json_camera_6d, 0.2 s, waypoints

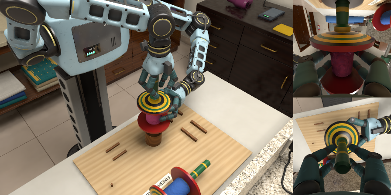R 34 -25 741, 1 73 68, 85 -37 38, 29, tips 18 -22 131, 19 23 131, -19 18 130, -19 -18 130. L 31 43 833, -69 49 -53, 72 47 -50, 47, tips 19 31 130, 19 -32 131, -19 -32 131, -19 32 131. Base. Camera 769, 1 -73 -68
{"right": {"position": [0.034, -0.025, 0.741], "rotation": [-0.530, -0.574, 0.624, 0.848, -0.368, 0.382], "gripper": 0.029, "thumb": [0.018, -0.022, 0.131], "index": [0.019, 0.023, 0.131], "middle": [-0.019, 0.018, 0.130], "ring": [-0.019, -0.018, 0.130]}, "left": {"position": [0.031, 0.043, 0.833], "rotation": [-0.005, 0.732, 0.682, 0.724, 0.472, -0.502], "gripper": 0.047, "thumb": [0.019, 0.031, 0.130], "index": [0.019, -0.032, 0.131], "middle": [-0.019, -0.032, 0.131], "ring": [-0.019, 0.032, 0.131]}, "base": [0.000, 0.000, 0.000]}

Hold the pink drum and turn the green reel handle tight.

{"right": {"position": [0.038, -0.027, 0.743], "rotation": [-0.701, -0.484, 0.524, 0.713, -0.484, 0.507], "gripper": 0.032, "thumb": [0.018, -0.024, 0.131], "index": [0.019, 0.024, 0.131], "middle": [-0.019, 0.024, 0.131], "ring": [-0.019, -0.024, 0.131]}, "left": {"position": [0.032, 0.043, 0.833], "rotation": [-0.006, 0.730, 0.683, 0.724, 0.474, -0.501], "gripper": 0.033, "thumb": [0.019, 0.012, 0.125], "index": [0.019, 0.001, 0.120], "middle": [-0.019, 0.001, 0.120], "ring": [-0.019, -0.001, 0.119]}, "base": [0.000, 0.000, 0.000]}
